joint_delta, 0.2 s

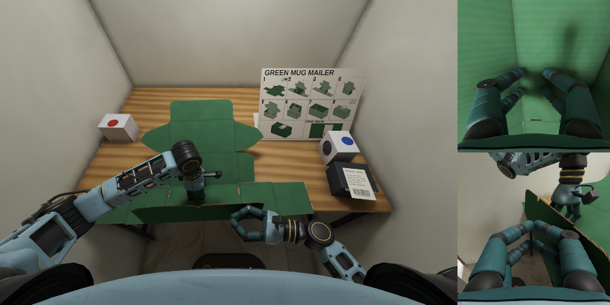R joints -40 27 -13 125 101 -52 -7, 245 -21 870, 20 97 -12, 98 -20 1, 0, tips 19 -7 130, 19 7 131, -19 4 130, -19 -10 130. L joints 34 34 -60 113 46 -98 64, 374 111 798, 0 0 -100, -100 -4 0, 26, tips 19 20 131, 19 -21 131, -19 -23 131, -19 22 131. Torso joints 695. Base. Head 0 54. Camera 121 -1 1386, 58 0 -81, 0 -100 0

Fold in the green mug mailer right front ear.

R410433516434607447298500t500501499i500497499m500499499r500502499 L492501493489490515498514t501510502i500497501m500497501r500507502 T499 B500500500 E501500
